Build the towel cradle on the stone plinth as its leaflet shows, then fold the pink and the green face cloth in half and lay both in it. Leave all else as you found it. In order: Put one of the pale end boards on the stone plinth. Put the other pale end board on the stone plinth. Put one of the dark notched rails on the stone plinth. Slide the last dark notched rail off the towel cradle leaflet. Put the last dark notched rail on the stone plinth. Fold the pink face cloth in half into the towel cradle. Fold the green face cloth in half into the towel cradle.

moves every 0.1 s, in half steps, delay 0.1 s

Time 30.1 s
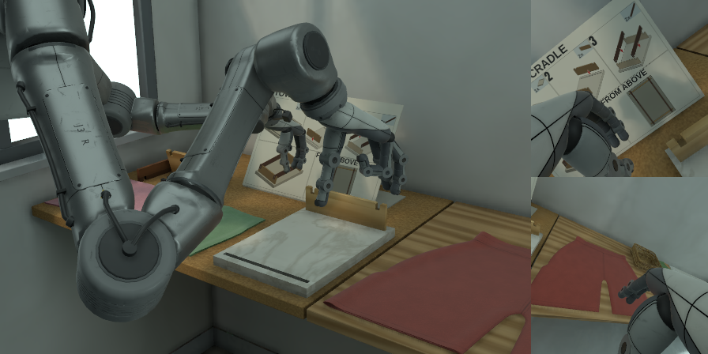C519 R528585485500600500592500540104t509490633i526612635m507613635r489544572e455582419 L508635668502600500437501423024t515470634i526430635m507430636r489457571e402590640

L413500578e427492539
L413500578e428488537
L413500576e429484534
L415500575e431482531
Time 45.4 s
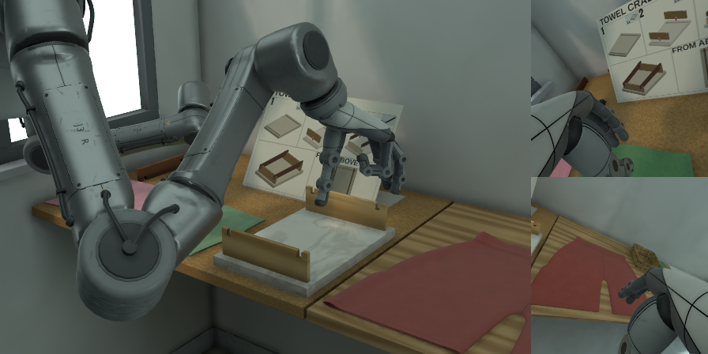C519 R528585485500600500592500540104t509490633i526612635m507613635r489544572e455582419 L468633657515599500494501400023t515469634i526430635m506429635r489456571e374604620

L458500609500472494500e492488531
L456504607501472496500e496488529
L456504607502470495500e499488526
L453506606502468495500e501488525
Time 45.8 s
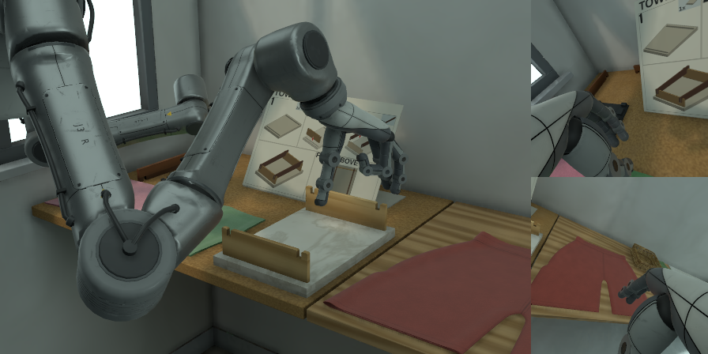C519 R528585485500600500592500540104t509490633i526612635m507613635r489544572e455582419 L460634680519598503514500401023t515469634i526430635m506429635r489456571e372602626

L451508605504468494500e503488526
L448512604505466496500e507488525
L447514600505466496500e511488526
L449514599504466494500e515486529
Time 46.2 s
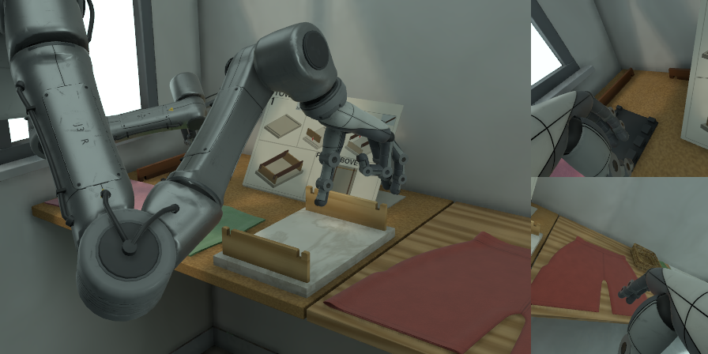C519 R528585485500600500592500540104t509490633i526612635m507613635r489544572e455581419 L451636702521597509537501407023t515469634i526430635m506429635r489456571e373599632

L449516601504466494500e520484533
L447516602505466496500e526480535
L447514602505466496500e531476538
L449514599505466496500e536472540
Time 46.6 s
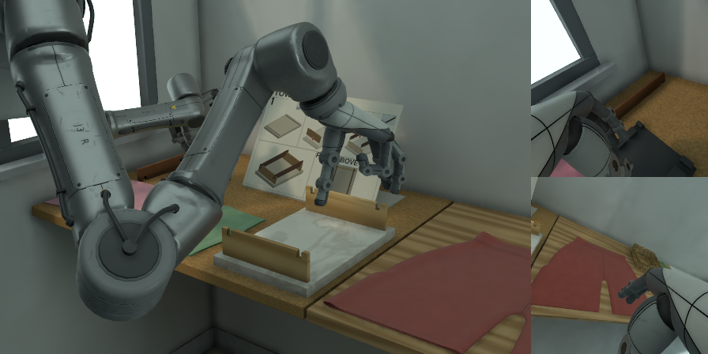C519 R528585485500600500592500540104t509490633i526612635m507613635r489544572e455581419 L441639724522596516558500419023t515469634i526430635m506429635r489456571e377595639

L449514599505466496500e540468545
L447520596503472497500e538464548
L446524592504478499500e537460548
L454524574504486499500
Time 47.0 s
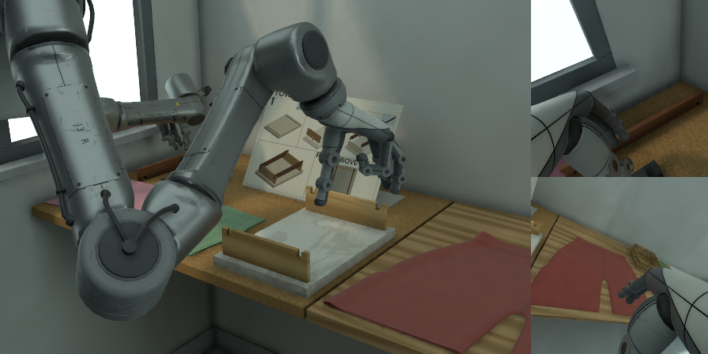C519 R528585485500600500592500540104t509490633i526612635m507613635r489544572e455582419 L430644745520595522574499433023t515469634i526430635m506429635r489456571e385588648

L467520550
L482510526
hold
L499496498
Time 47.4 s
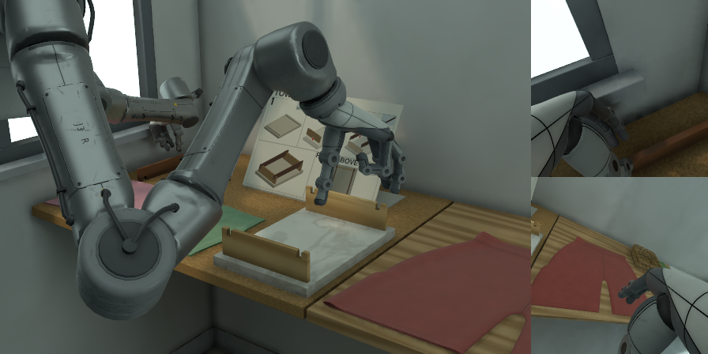C519 R528585485500600500592500540104t509490633i526612635m507613635r489544572e455582419 L425647755520595524577500436023t515469634i526430635m506430635r489456571e388584652

hold
Lm501500500
hold
L499498498
L501496496
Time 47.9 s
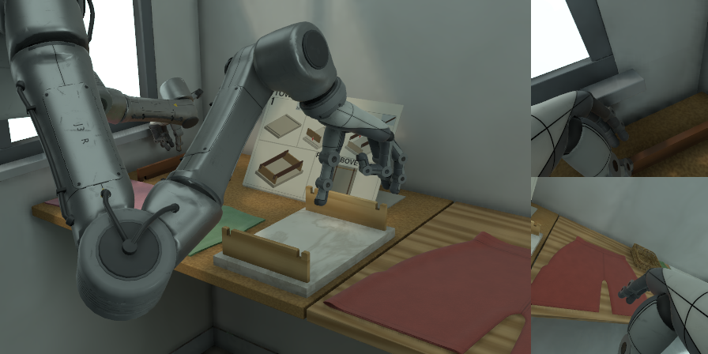C519 R528585485500600500592500540104t509490633i526612635m507613635r489544572e455582419 L425647755520595524577500436023t515469634i526430635m507430635r489456571e388584652

hold
L499498498
hold
hold
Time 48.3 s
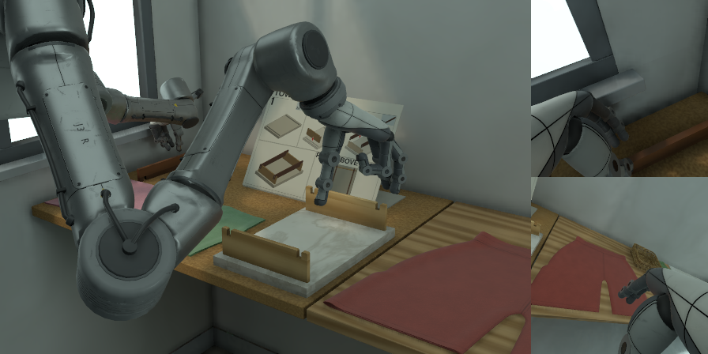C519 R528585485500600500592500540104t509490633i526612635m507613635r489544572e455582419 L425647754520595524577500436023t515469634i526430635m507430635r489456571e388584652

L501514497
L503530497
L503538497
L501536497
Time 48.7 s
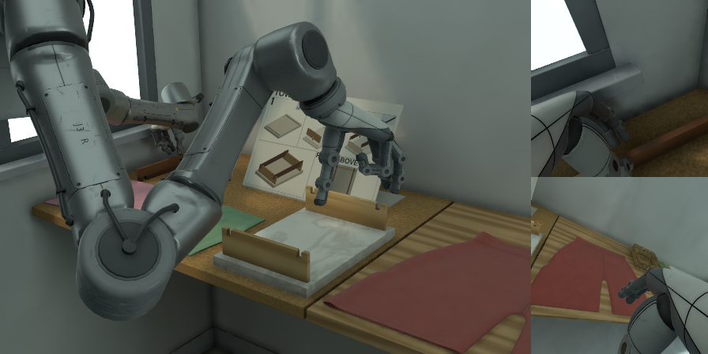C519 R528585485500600500592500540104t509490633i526612635m507613635r489544572e455582419 L426652754520595524577500436023t515469634i526430635m507430635r489456571e391584652

L499536496
L497530497
L497518497
hold
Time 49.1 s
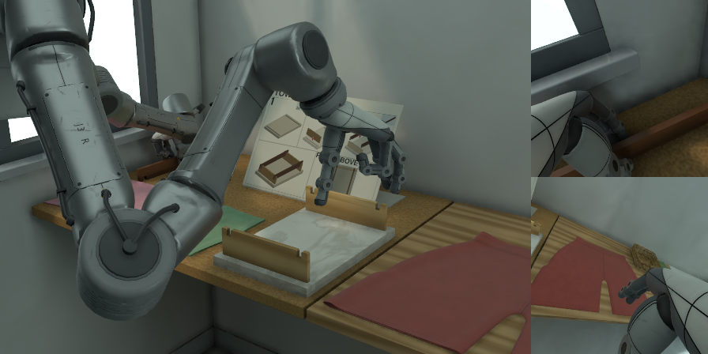C519 R528585485500600500592500540104t509490633i526612635m507613635r489544572e455582419 L426659754520595524577500436023t515469634i526430635m507430635r489456571e395583652

hold
Lm499501500
Lt500497500i500504500m499505500
hold
Lt500497500m500505500
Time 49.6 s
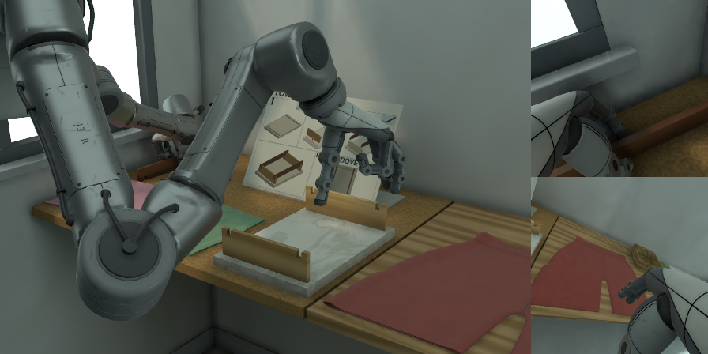C519 R528585485500600500592500540104t509490633i526612635m507613635r489544572e455582419 L426659754520595524577500436018t516467634i526433635m506433635r489456571e395583652

Lt500497500i500504500m500505500
Li500504500m500505500
Lt500497500i500504500m500505500
Lt500497501i500504500m500499500
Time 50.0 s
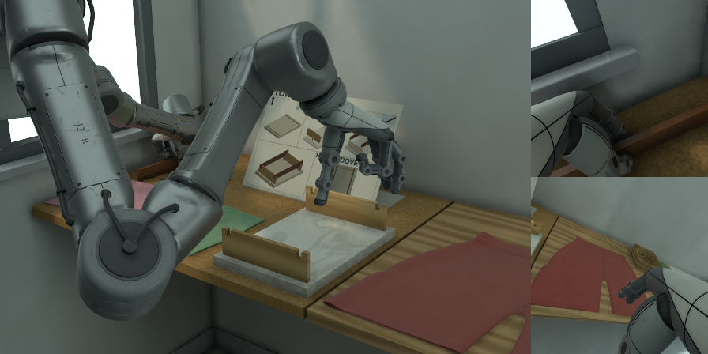C519 R528585485500600500592500540104t509490633i526612635m507613635r489544572e455582419 L426659754520595524577500436010t516464634i526437635m506439635r489456571e395583652

Li500504501
Lt500502500i500504500
Lt500496499i500501499m500502499
Lt501489497i499503498m500506498r500500498
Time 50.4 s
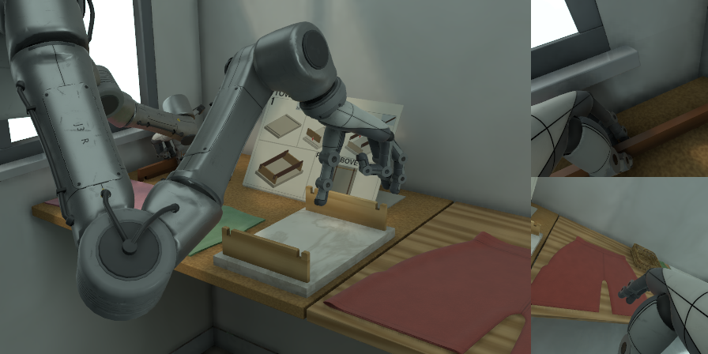C519 R528585485500600500592500540104t509490633i526612635m507613635r489544572e455582419 L426659754520595524577500436010t516465635i526440636m506437635r489456571e395583652

Lt502482494i498505497m500509496r500500497
Lt502483494i498508497r500500497
Lt501484495i498509497m499508497r500500497
Lt501485495r500500497
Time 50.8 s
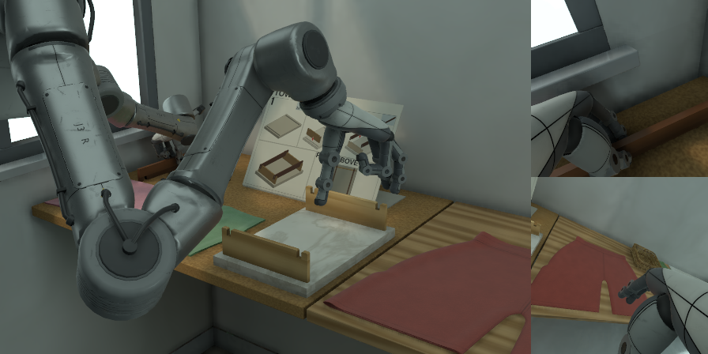C519 R528585485500600500592500540104t509490633i526612635m507613635r489544572e455582419 L426659754520595524577500436005t517460634i525439635m507439635r489456567e395583652

Lt501485495r500500497
Lt501485495r500499497
Lt501485494r500499497
L499492498t501485494r500499497
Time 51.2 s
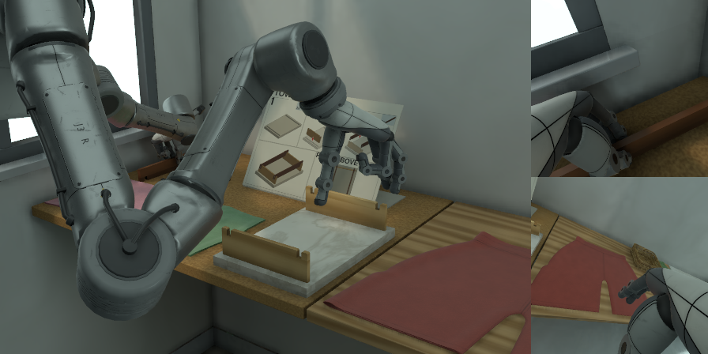C519 R528585485500600500592500540104t509490633i526612635m507613635r489544572e455582419 L426659754520595524577500436005t517461634i525439635m506440635r489455563e395583652

L499470496t501485494r500499497
L498444488500504500500t501485495
L493436458500516500500t501485495r500499499
L489440423500526500500t500485495r500499499e387550452
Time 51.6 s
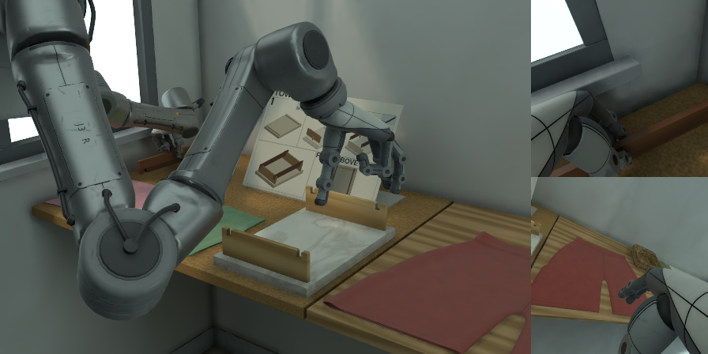C519 R528585485500600500592500540104t509490633i526612635m507613635r489544572e455582419 L426650751520595523574500433005t517461634i525439635m506440635r489454561e385587649

L484452397499534498500t500485495e376548438
L485462388499538498500t500485495e383536436
L487468388500540500500t500485495e392526437
L490470391498540501500t500485495e401516444
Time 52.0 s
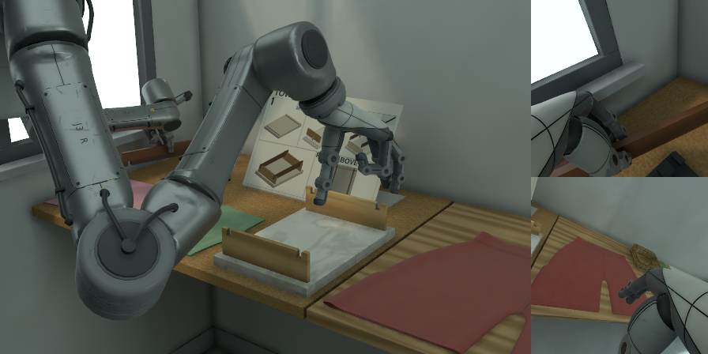C519 R527585485500600500592500540104t509490633i526612635m507613635r489544572e455581419 L423642729526595518555501417005t517461634i525439635m506440635r489454560e361595636

L498474394497542499500t500485495e410506452
L507476402497540499500t500485495e424498461
L518478415497540499500t500485495e440494475
L530482423497540499500t500485495e455492487
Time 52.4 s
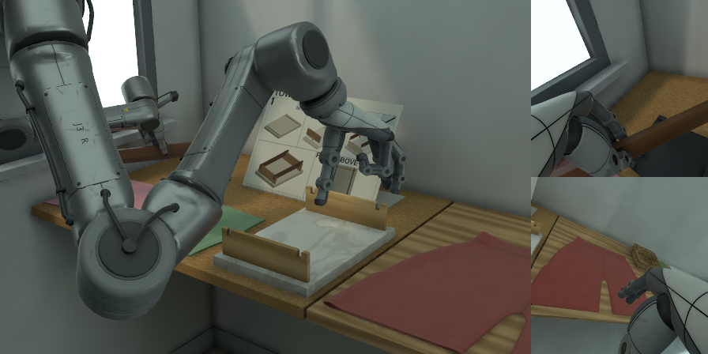C519 R527585485500600500592500540104t509490633i526612635m507613635r489544572e455581419 L424637709529595510530501405005t517461634i525439635m506440635r489454560e345596628

L542484434499542498500t500485495e470490498
L551486441499542498500t499485495e481488507
L558488447497540499500t499485495e493488517
L561490452497540499500t499485495e501488525
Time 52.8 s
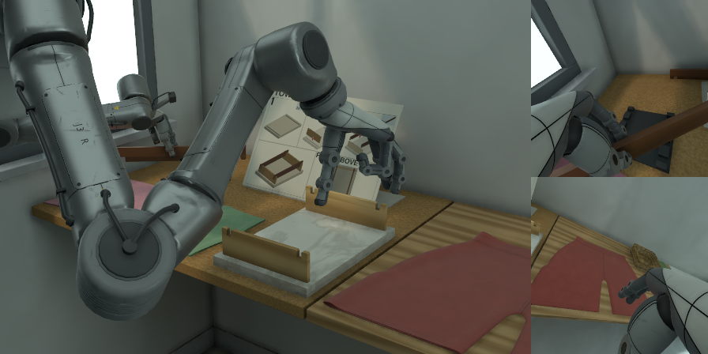C519 R528585485500600500592500540104t509490633i526612635m507613635r489544572e455581419 L434634697531595501502501400005t517461634i525439635m506440635r489454560e340594629

L564490454499540498500t499485495e506488528
L564490454499540498500t499485495
L566490453499540498500t499485495
L564490454499540498500t499485495
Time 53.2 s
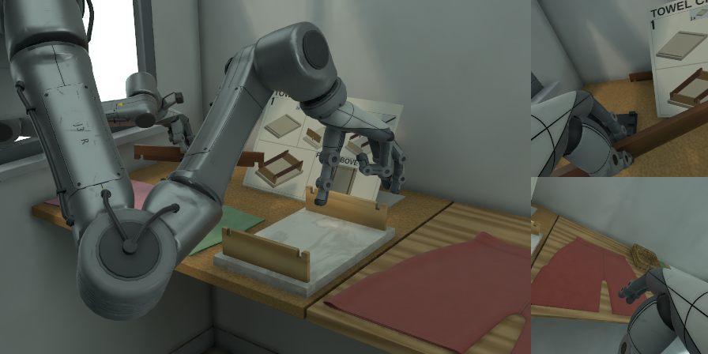C519 R528585485500600500592500540104t509490633i526612635m507613635r489544572e455582419 L447632687530595493474501403005t517461634i525440635m506440635r489454560e342592635

L564488454499540498500t499485495
L563488452497540499500t499485495
L567488450497542499500t499485495
L566490448499542498500t498485495e533480543
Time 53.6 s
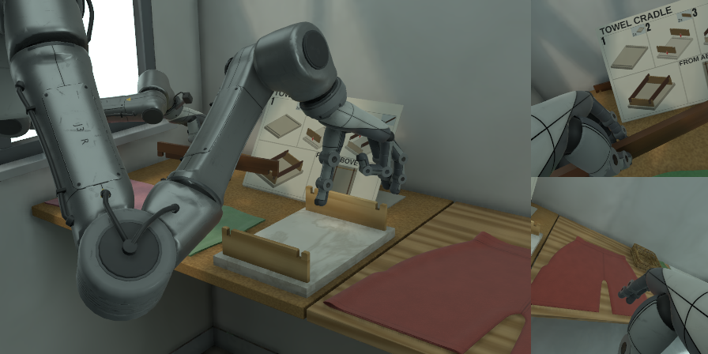C519 R528585485500600500592500540104t509490633i526612635m507613635r489544572e455582419 L460631677526595484448500414005t517461634i525440635m506440635r489454560e347589642

L565490445499540498500t498485495m500507496e536480542
L562492442499540498500t498485495
L563492439497540499500t498485495
L564492436497540499500t498485495
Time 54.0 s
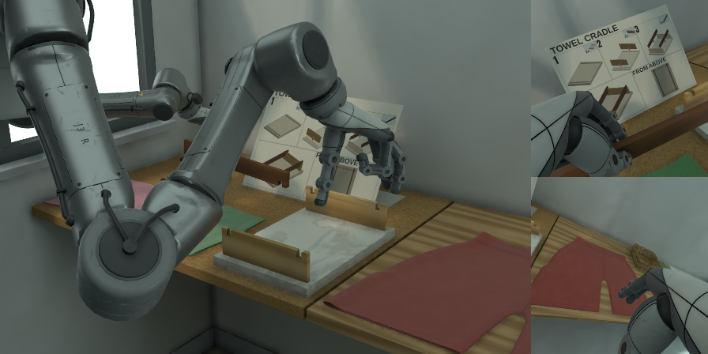C519 R528585485500600500592500540104t509490633i526612635m507613635r489544572e455582419 L473630664521595477426500432005t517461634i525440635m506440634r489454560e355586649

L564492436500540500500t498485495
L565494434500540500500t498485495
L565492434499540498500t498485495
L564492435497540499500t498485495
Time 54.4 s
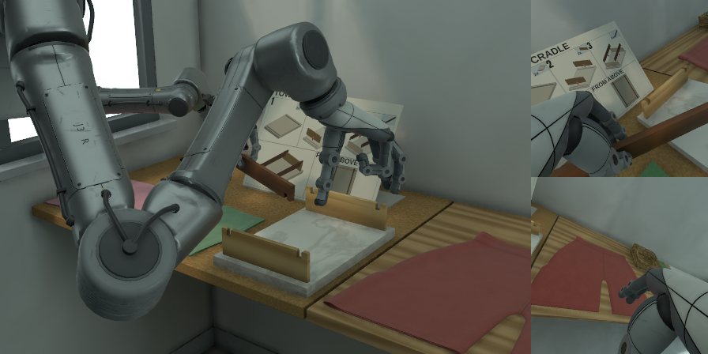C519 R528585485500600500592500540104t509490633i526612635m507613635r489544572e455582419 L486629651513595473411500455005t517461634i525440635m506440634r489454560e368583654

L564492435497540499500t498485495
L564494435499540498500t498485495
L564494435499540498500t497485495
L565494434497540499500t497485495
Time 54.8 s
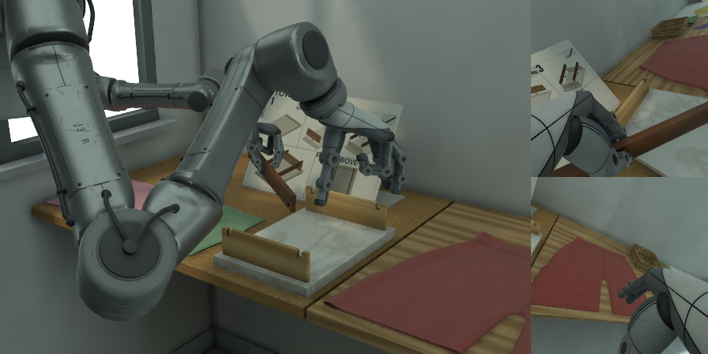C519 R528585485500600500592500540104t509490633i526612635m507613635r489544572e455582419 L499628637505595470402500482005t517461634i525440635m506440634r489454560e383580658

L567494433498540501500t497485495
L567496431500540500500t497485495m500506497
L567496431499538498500t497485495
L567498431499538498500t497485495
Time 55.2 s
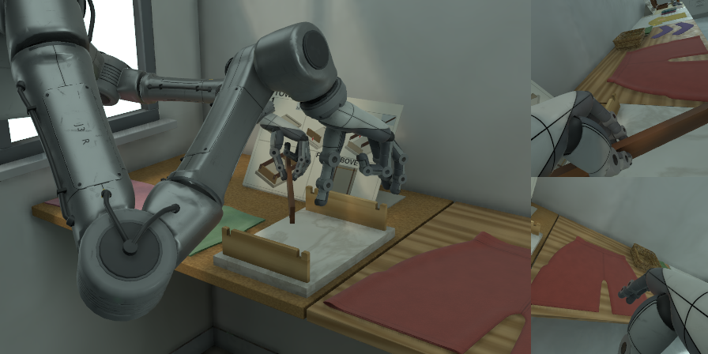C519 R528585485500600500592500540104t509490633i526612635m507613635r489544572e455582419 L512628623496595469401500510005t517461634i525440635m507440634r489454560e402575657

L567498431499540498500t497485495
L567498431500540500500t497485495
L567498431500538500500t497485495
L567498431500538500500t497485495
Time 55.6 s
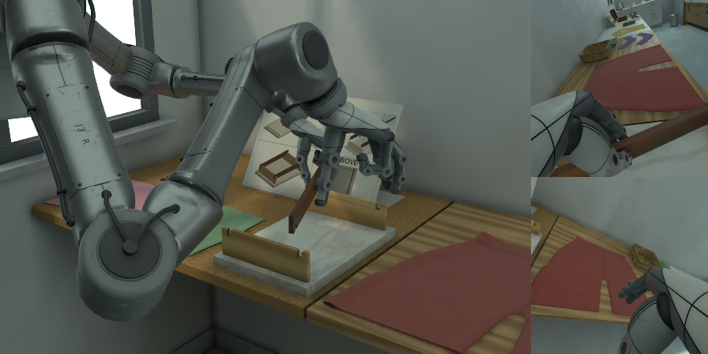C519 R528585485500600500592500540104t509490633i526612635m507613635r489544572e455582419 L526629609488595471407499538005t517461634i525440635m507440634r489454560e424570650

L565498432499538498500t497485495
L560500436499536498500t497485495
L544512452499526498500t497486495
L525522470502516499500t497486495
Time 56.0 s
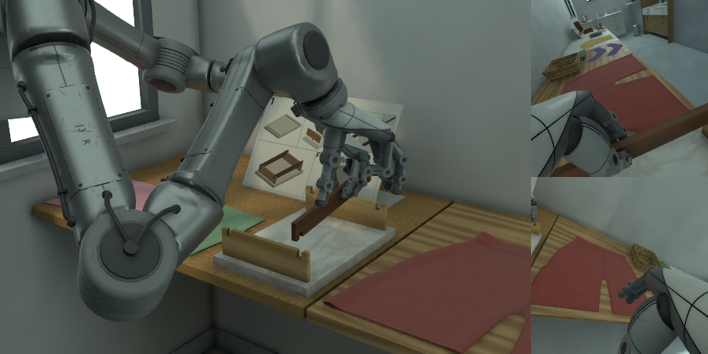C519 R528585485500600500592500540104t509490633i526612635m507613635r489544572e455581419 L538630596481595474420500559005t517461634i525440635m507440634r489454560e443564635

L509518488502508499500t497486495
Lt496486495
Lt496486495
Lt496486495
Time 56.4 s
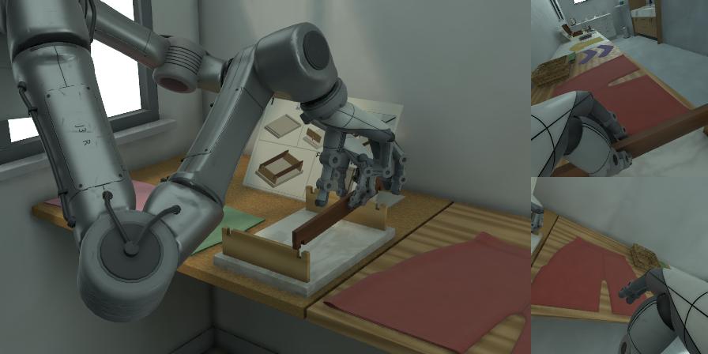C519 R528585485500600500592500540104t509490633i526612635m507613635r489544572e455582419 L540633594480595476422500562005t517461634i525440635m507440634r489454560e447564631

Lt496486495
Lt496486495
L496498499t496486495
L494498500t496486495
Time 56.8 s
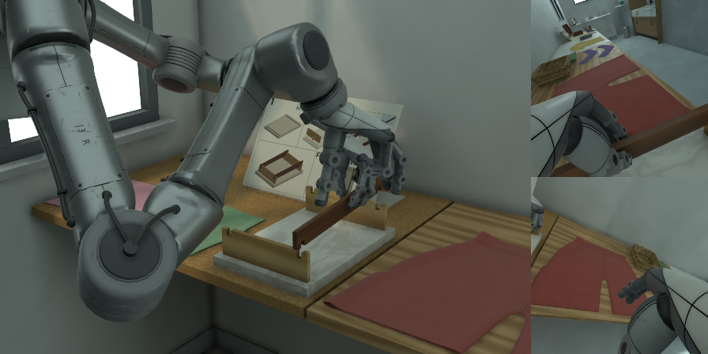C519 R528585485500600500592500540104t509490633i526612635m507613635r489544572e455582419 L540633594481595476422500562005t517461634i525440635m507440634r489454560e447564631

Lt496486495
Lt496486495
L496496501t496486495
Lt496486495
L498502501496500501500t496486495
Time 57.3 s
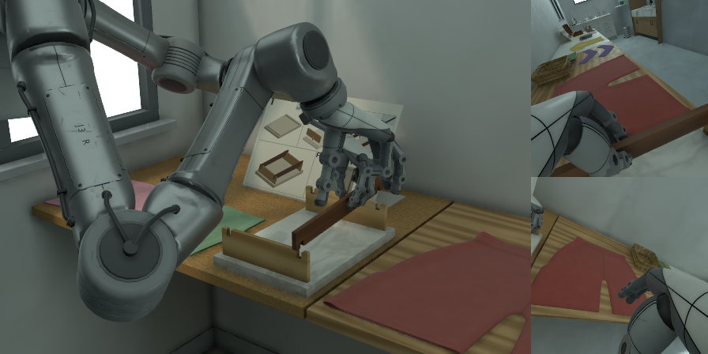C519 R528585485500600500592500540104t509490633i526612635m507613635r489544572e455582419 L539633594481595476422500562005t517461634i525440635m507440634r489454560e446564631

L501512502492502501500t496486495
L500516500492502501500t496486495
L498514501t496486495
L496512499t496486495
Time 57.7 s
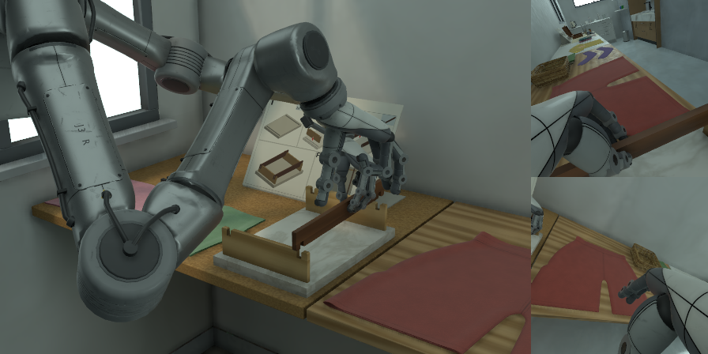C519 R528585485500600500592500540104t509490633i526612635m507613635r489544572e455582419 L540636594480594472422502563005t517461634i525440635m507440634r489454560e449564627

L496514501t496486495
L496516501t495486495
L496518499t495486495
L496522499500500500500t495486495
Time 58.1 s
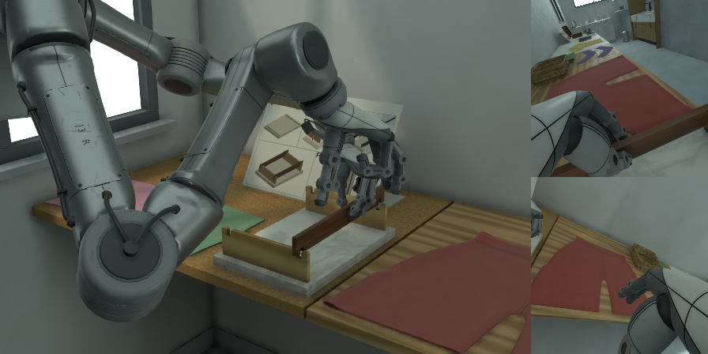C519 R528585485500600500592500540104t509490633i526612635m507613635r489544572e455582419 L540639594479594472422502563005t517461634i525440635m507440634r489454560e450564624

L496522501t495486495
L496518499t495486495
L496512499t495486495
L496506499t495486495
